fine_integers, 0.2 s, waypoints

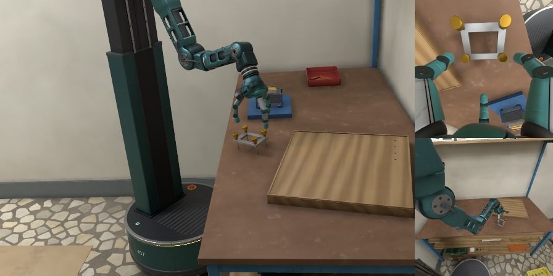R 557 -55 108, 1 5 -100, -87 49 1, 121, tips 0 -69 153, 60 34 153, -60 34 153. Base. Camera 1497 -1322 774, -62 66 -42, 76 65 -10
55721,-5525,10778,-15687,26767,591,12137,0,-6907,15283,5966,3445,15271,-5975,3449,15301,0,0,0

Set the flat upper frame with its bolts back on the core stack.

55470,-6862,9369,-16316,26799,-19,12183,0,-6922,15279,6003,3442,15267,-6012,3447,15297,-1,-1,-1
